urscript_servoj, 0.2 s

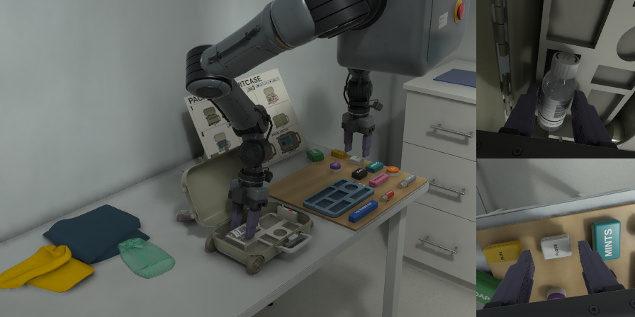R joints 56 68 -116 81 -32 -4 23, 304 -522 55, 0 0 -100, -99 17 0, 57. L joints 63 -1 -126 70 -64 -21 -111, 358 73 49, 5 27 -96, -99 17 0, 43. Torso joints 590. Base. Camera -423 1209 877, 52 -75 -41, -83 -56 -4
servoj([0.9813, 1.1825, -2.0271, 1.4077, -0.5528, -0.0744, 0.4085]) # right
rq_move(102) # right
servoj([1.0927, -0.0236, -2.1906, 1.2163, -1.1203, -0.3682, -1.9314]) # left
rq_move(139) # left
set_torso([0.590])
set_base([0.000, 0.000, 0.0000])

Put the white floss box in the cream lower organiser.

servoj([0.9478, 1.1571, -2.0245, 1.3695, -0.5170, -0.0618, 0.4157]) # right
servoj([1.1418, 0.0040, -2.1606, 1.3126, -1.1735, -0.3742, -1.8804]) # left
